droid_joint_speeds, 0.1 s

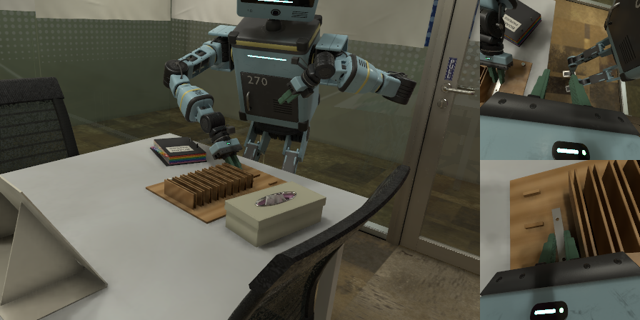R joints 102 14 -107 76 -93 23 -10, 569 74 24, 24 65 -72, 95 -33 2, 17. L joints 94 64 -60 128 -59 73 -50, 349 155 261, -23 -67 -71, -94 33 -1, 39. Torso joints 408. Base. Camera 1857 594 576, -87 -35 -34, -40 92 7

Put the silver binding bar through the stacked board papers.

[0.20, 0.14, -0.05, 0.32, -0.22, 0.07, 0.41, 1.00, 0.00, 0.00, 0.00, 0.01, 0.00, 0.00, 0.01, 0.65, 0.000, 0.000, 0.000, 0.00]
